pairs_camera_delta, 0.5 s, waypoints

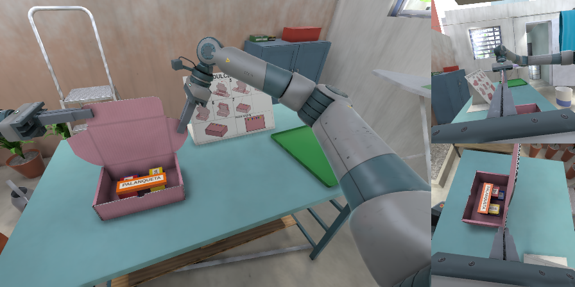R -119 -50 631, -42 81 42, -31 -56 77, 2. L -354 -86 512, 95 -18 24, 30 56 -77, 2. Base. Head -21 37. Camera 1314, 0 -80 -61

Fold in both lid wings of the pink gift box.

R: position x=+0 y=+0 z=+0 grip=-2 | L: position x=+4 y=+9 z=-8 rotation rx=+16.0 ry=-2.9 rz=+3.8 grip=-2 | base forward=+0 left=+0 turn_left=+0.0
